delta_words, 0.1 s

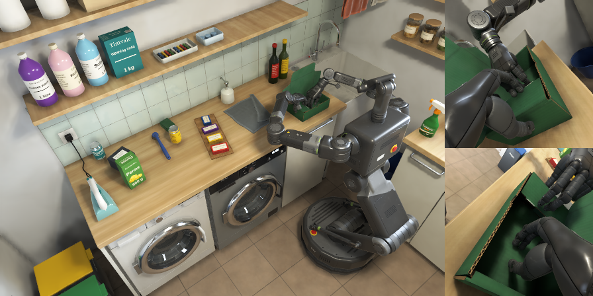R 500 1382 1702, -4 100 6, -82 0 -57, 25, tips 15 27 124, 23 67 125, 6 67 125, -10 40 66, -22 39 60. L 397 1331 1619, 18 95 24, -77 29 -56, 56, tips 17 -9 124, 24 -80 125, 6 -79 125, -10 -40 61, -21 -40 55. Base. Camera 1401, -5 72 70, 100 8 0

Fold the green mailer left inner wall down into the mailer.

R right 1 down 10 tipright 1 open 7t500500500i501512503m500500500r500500500l500500500 L right 1 down 3 away 1 tipaway 0 close 15t498491500i499501500m500500500r500500500l500500501 B500500500
